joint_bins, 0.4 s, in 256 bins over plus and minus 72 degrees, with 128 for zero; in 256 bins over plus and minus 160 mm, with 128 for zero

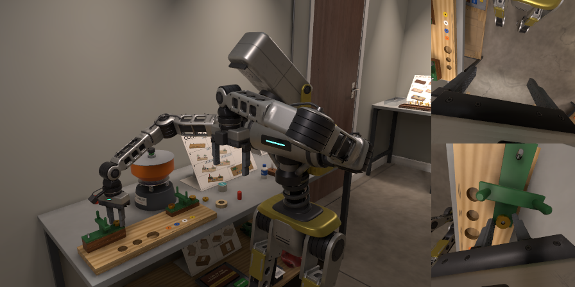R joints 87 65 -113 73 97 -66 162, 456 -474 95, 0 0 -100, 41 -91 0, 39. L joints 116 9 -80 106 -61 95 -78, 276 -38 392, 0 0 -100, 0 100 0, 110. Torso joints 480. Base. Camera 939 638 773, -63 -71 -31, -74 67 -3

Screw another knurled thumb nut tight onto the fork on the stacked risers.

129 128 127 128 128 128 70 90 128 128 128 128 128 128 128 255 128 128 128 128
